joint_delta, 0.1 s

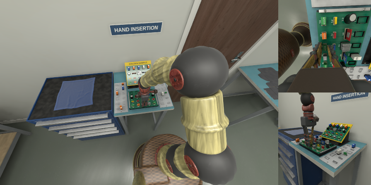R joints -16 2 33 113 -2 33 -76, 442 116 50, 0 -2 -100, 100 7 0, 22. Torso joints 302. Camera 47 188 821, 55 -4 -83, -8 -100 0

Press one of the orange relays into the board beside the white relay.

R500494495502501509499500
